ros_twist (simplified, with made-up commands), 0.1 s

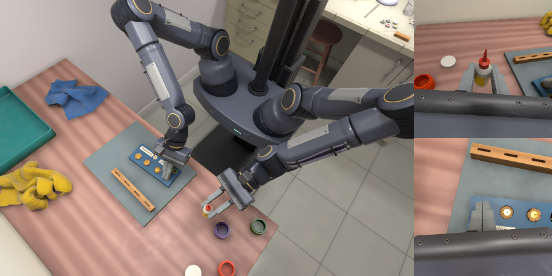R 505 -1 48, 50 15 -85, 29 -96 0, 0. L 517 193 137, 86 -25 -44, -28 -96 0, 26. Base. Camera 681 280 841, -41 -30 -86, -66 75 5

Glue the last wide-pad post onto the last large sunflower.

right_twist: {linear: {x: 0.000, y: 0.000, z: 0.000}, angular: {x: 0.00, y: 0.00, z: 0.08}}
right_gripper: {position: 0.024}
left_twist: {linear: {x: 0.000, y: 0.000, z: 0.000}, angular: {x: 0.00, y: 0.00, z: 0.00}}
left_gripper: {position: 0.023}
cmd_vel: {linear: {x: 0.000, y: 0.000}, angular: {z: 0.00}}
